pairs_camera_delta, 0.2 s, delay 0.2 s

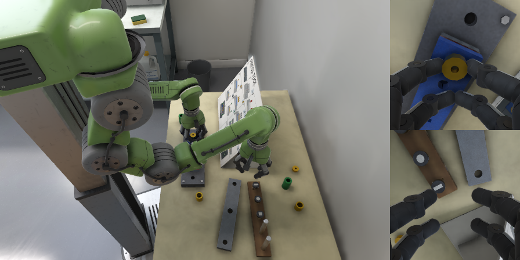R 195 135 883, 5 64 77, -89 -33 33, 35, tips 18 -26 146, 18 25 146, -18 25 146, -18 -26 147. L -1 32 1077, 8 68 73, 92 -32 21, 19, tips 18 17 146, 18 -18 146, -18 -6 143, -18 6 142. Base. Camera 927, -5 -64 -77

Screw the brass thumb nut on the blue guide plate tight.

R: position x=+0 y=+0 z=+0 grip=-1 thumb thumb_x=+0 thumb_y=+0 thumb_z=+0 index index_x=+0 index_y=+0 index_z=+0 middle middle_x=+0 middle_y=+0 middle_z=+0 ring ring_x=+0 ring_y=+1 ring_z=-1 | L: position x=-14 y=+0 z=+1 rotation rx=+2.6 ry=+32.8 rz=+39.8 grip=-14 thumb thumb_x=+0 thumb_y=-7 thumb_z=-2 index index_x=+0 index_y=+12 index_z=-4 middle middle_x=+0 middle_y=+0 middle_z=-1 ring ring_x=+0 ring_y=+0 ring_z=+1 | base forward=+0 left=+0 turn_left=+0.0
